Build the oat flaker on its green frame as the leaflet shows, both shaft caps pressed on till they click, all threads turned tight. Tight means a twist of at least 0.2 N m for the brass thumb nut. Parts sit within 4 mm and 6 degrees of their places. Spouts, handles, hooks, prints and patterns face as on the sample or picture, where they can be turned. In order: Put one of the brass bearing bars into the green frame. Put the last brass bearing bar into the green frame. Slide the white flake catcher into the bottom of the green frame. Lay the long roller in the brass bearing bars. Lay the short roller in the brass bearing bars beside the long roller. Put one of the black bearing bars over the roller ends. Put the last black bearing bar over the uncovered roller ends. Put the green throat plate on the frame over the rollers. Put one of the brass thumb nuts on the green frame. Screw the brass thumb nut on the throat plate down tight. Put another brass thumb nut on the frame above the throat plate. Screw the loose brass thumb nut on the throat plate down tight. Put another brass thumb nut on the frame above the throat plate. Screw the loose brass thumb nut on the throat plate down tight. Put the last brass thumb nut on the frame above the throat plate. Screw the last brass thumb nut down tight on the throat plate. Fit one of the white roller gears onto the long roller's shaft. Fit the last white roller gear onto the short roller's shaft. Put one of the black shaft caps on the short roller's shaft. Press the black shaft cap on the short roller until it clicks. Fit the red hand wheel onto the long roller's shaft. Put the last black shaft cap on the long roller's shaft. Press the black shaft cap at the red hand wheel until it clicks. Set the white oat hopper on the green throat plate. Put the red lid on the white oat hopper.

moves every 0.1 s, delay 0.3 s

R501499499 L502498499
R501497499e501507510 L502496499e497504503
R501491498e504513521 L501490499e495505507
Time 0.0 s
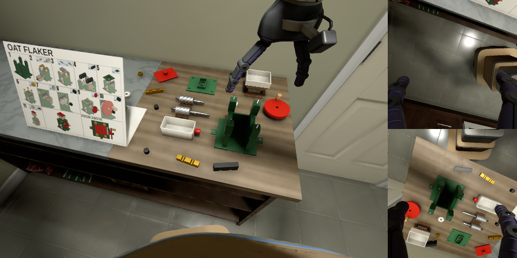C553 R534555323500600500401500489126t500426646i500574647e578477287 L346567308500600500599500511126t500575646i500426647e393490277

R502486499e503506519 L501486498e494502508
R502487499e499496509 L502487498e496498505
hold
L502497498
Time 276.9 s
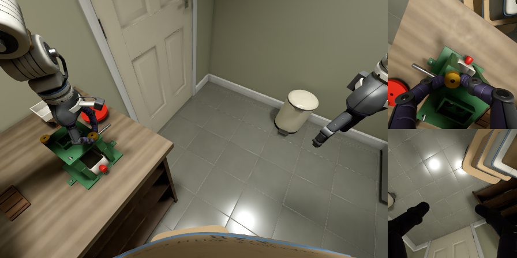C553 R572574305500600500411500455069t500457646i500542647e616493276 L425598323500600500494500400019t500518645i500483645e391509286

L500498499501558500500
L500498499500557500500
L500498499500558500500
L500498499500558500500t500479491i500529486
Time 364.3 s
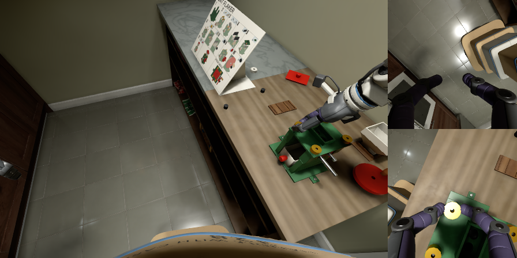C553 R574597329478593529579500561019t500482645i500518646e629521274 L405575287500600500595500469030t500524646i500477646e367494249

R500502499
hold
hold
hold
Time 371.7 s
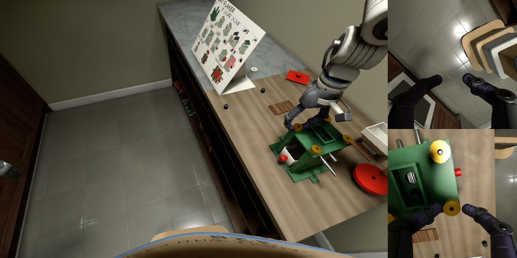C553 R574598329500600500402500481029t500477646i500522646e610508294 L405575287500600500595500469030t500524646i500477646e367494249

R500498499500439500500
R500498499500441500500
R501499499500442501500
R500499499501441501500e502506501
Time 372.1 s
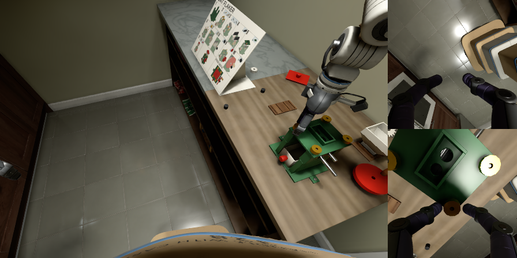C553 R574598329500600500461500408030t500477646i500523647e608506294 L405575287500600500595500469030t500524646i500477646e367494249

R500499498501440500500
R501499498500440500500
R501498499500441500500
R500498499500441500500
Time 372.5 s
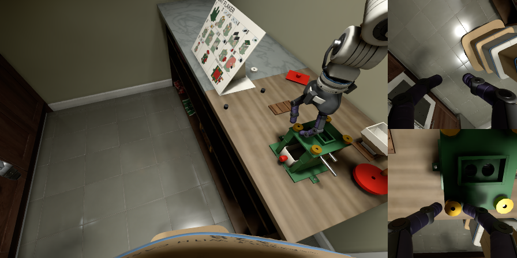C553 R573598329500600500534500406030t500477646i500523647e609507294 L405575287500600500595500469030t500524646i500477646e367494249

R500499499500441500500
R500499499500440500500
R500499499500441501500e501503501
R500499499500440501500
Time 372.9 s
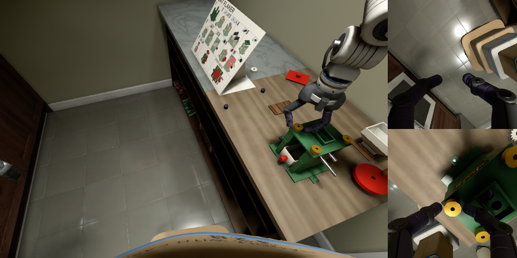C553 R574598329500600500593500464030t500477646i500523647e609506294 L405575287500600500595500469030t500524646i500477646e367494249

R501499499500440500500
R500498499501444500500
R500498499501463500500
R500499498
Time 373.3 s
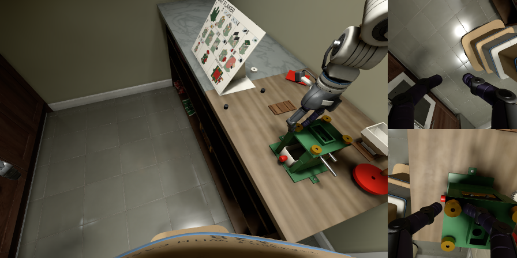C553 R574598329500600499588500547030t500477646i500523647e609507294 L405575287500600500595500469030t500524646i500477646e367495249

hold
hold
R500499499499501500500t500504501i500494500
R500499499500503500500
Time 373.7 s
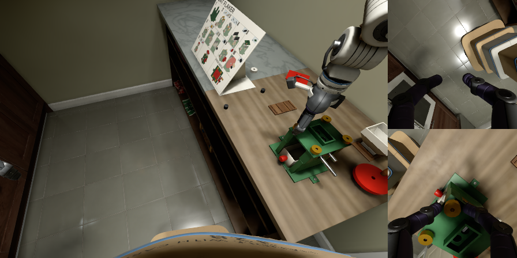C553 R574598329500600500561500580030t500477646i500523647e608505294 L405575287500600500595500469030t500524646i500477646e367495249

R501499499500506500500t500505500
R501498499500511500500t500507497i500489496
R500498498500523500500t500502499i500498499
R500499498500536500500
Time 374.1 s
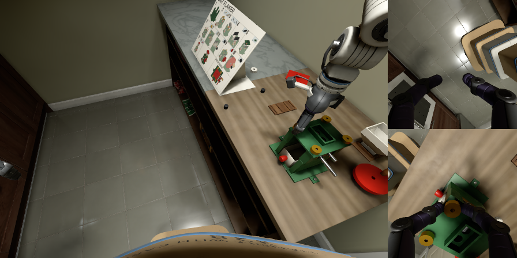C553 R574598329500600500564500577022t500480647i500519647e608506294 L405575287500600500595500469030t500524646i500477646e367495249

R500498498500548500500i500499500
R500498499500554500500t500503499i500493498
R500499499500558500500t500509497i500485495
R500499499500558500500t500513495i500478491
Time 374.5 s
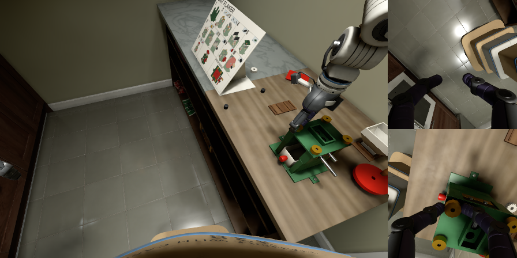C553 R574598329500600500592500540022t500481646i500519647e609507294 L405575287500600500595500469030t500524646i500477646e367495249

R500499498500559500500i500480492
R500499498500559500500t500511496i500482493e498503502
R499499498500558500500t500510496i500484494
R499498499500558499500t500509497i500486495
